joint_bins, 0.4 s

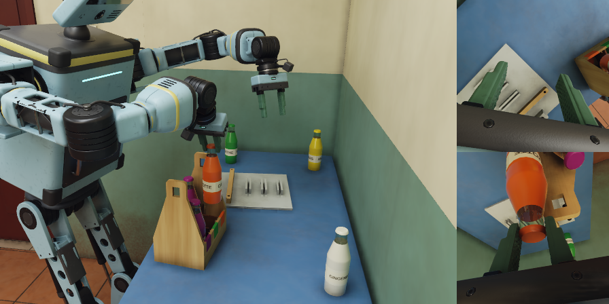R joints 99 17 -82 96 -85 69 -19, 434 72 299, -5 48 -88, -99 -11 0, 29. L joints 122 52 -101 92 101 -76 1, 550 290 362, 23 -19 -95, -62 -79 1, 60. Torso joints 491. Base. Camera 902 -921 697, -36 86 -35, 92 39 1

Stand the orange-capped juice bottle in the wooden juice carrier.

125 127 126 129 126 126 129 0 121 156 123 118 109 159 145 139 129 128 128 128
